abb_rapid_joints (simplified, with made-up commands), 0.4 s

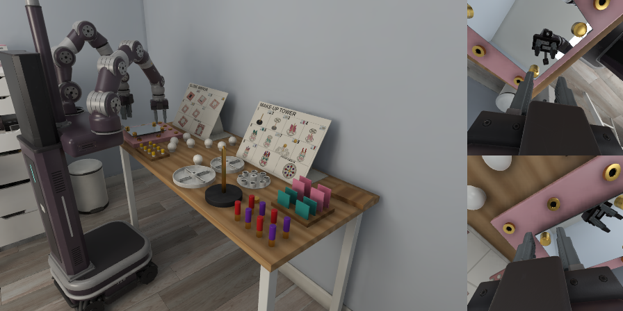R joints -28 33 24 78 0 44 148, 463 23 108, 0 0 -100, -87 50 0, 36. L joints -3 3 32 118 -1 27 -63, 342 177 130, 0 1 -100, -92 -39 0, 36. Torso joints 628. Base. Camera -465 -1369 600, 68 61 -40, 67 -74 1
T_ROB_R: MoveAbsJ [-27.7,32.9,24.4,78.2,0.1,44.3,147.7], v10, fine, tool0;
T_ROB_R: g_MoveTo 36.2;
T_ROB_L: MoveAbsJ [-2.9,3.3,31.5,118.3,-0.9,27.0,-63.4], v10, fine, tool0;
T_ROB_L: g_MoveTo 36.2;
Set_torso [627.6];
Set_base [0.0,0.0,0.0];

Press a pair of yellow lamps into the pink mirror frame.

T_ROB_R: MoveAbsJ [-22.8,17.4,32.1,96.6,0.1,33.9,141.6], v300, fine, tool0;
T_ROB_L: MoveAbsJ [-20.6,7.9,30.2,112.8,0.2,29.3,-30.2], v300, fine, tool0;
Set_base [-0.1,0.1,0.0];
